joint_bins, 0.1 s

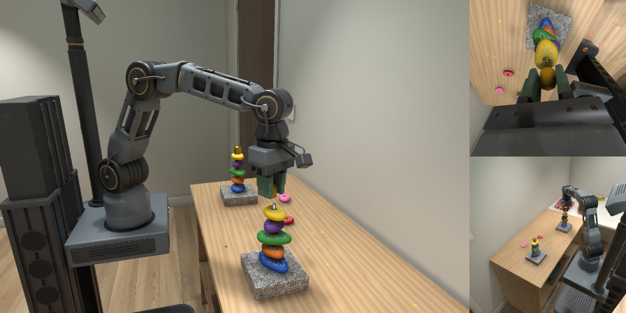R joints 42 23 82 0 75 -159, 425 -325 1036, 0 0 -100, -89 -46 0, 28. Torso joints 435. Base. Camera 214 -891 1294, 21 93 -29, 97 -23 -2

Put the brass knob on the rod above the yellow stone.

129 132 124 128 128 127 4 128 128 128 128
